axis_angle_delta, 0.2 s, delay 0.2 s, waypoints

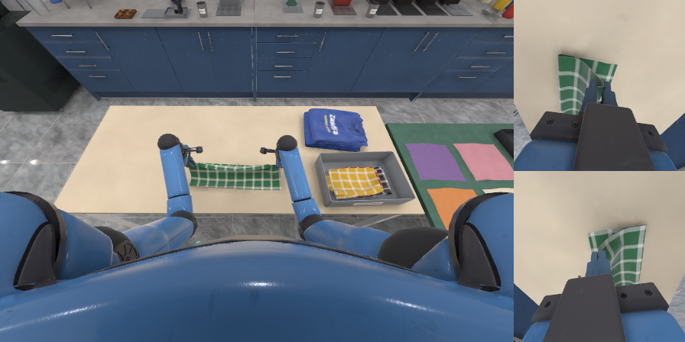R 533 -111 107, 18 2 -98, -98 0 -17, 2. L 538 338 107, 17 -1 -99, 99 -1 17, 13. Base. Head 0 62. Camera 94 0 863, 47 0 -88, 0 -100 0

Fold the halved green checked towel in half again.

right position: 0.2 -0.5 0.0; rotation: 0.99 0.13 0.11 4.8; gripper: 0.0
left position: 0.4 0.4 0.0; rotation: -0.98 0.19 -0.01 4.8; gripper: 0.7
base: 0.0 0.1 0.0
